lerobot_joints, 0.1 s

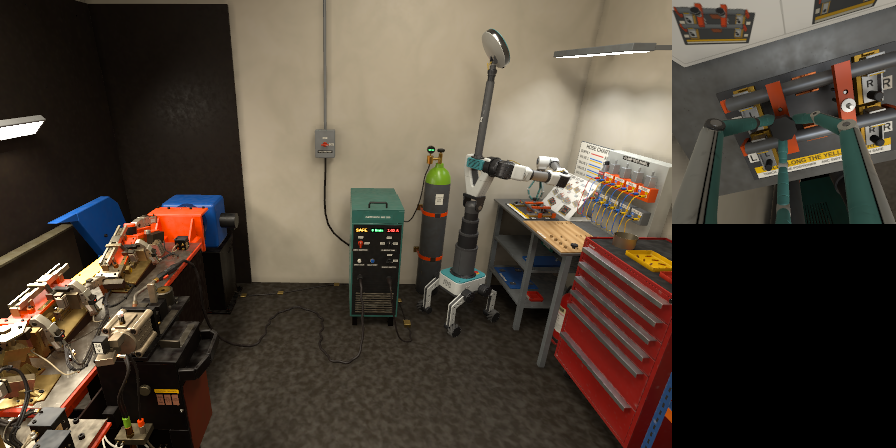R joints 80 29 -74 80 -102 98 33, 589 -76 940, 1 0 -100, -96 -28 -1, 32, tips 0 -22 198, 19 10 199, -21 10 199. Torso joints 363. Base. Camera -2081 -1893 1830, 43 83 -36, 89 -46 0
{"j1.pos": 80.3, "j2.pos": 29.4, "j3.pos": -74.2, "j4.pos": 80.5, "j5.pos": -102.2, "j6.pos": 97.6, "j7.pos": 32.5, "grip.pos": 18, "thumb_x.pos": 0.0, "thumb_y.pos": -22.2, "thumb_z.pos": 198.4, "index_x.pos": 19.3, "index_y.pos": 9.8, "index_z.pos": 198.6, "middle_x.pos": -21.1, "middle_y.pos": 10.3, "middle_z.pos": 198.6, "t1.pos": 362.9, "forward.pos": 0.0, "left.pos": 0.0, "turn_left.pos": 0.0}

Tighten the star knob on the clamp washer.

{"j1.pos": 79.1, "j2.pos": 29.2, "j3.pos": -72.2, "j4.pos": 81.1, "j5.pos": -103.6, "j6.pos": 99.1, "j7.pos": 70.2, "grip.pos": 10, "thumb_x.pos": 0.0, "thumb_y.pos": 7.7, "thumb_z.pos": 187.3, "index_x.pos": -18.0, "index_y.pos": -5.3, "index_z.pos": 181.7, "middle_x.pos": 12.5, "middle_y.pos": -10.3, "middle_z.pos": 183.5, "t1.pos": 362.9, "forward.pos": -0.3, "left.pos": 0.1, "turn_left.pos": 0.0}
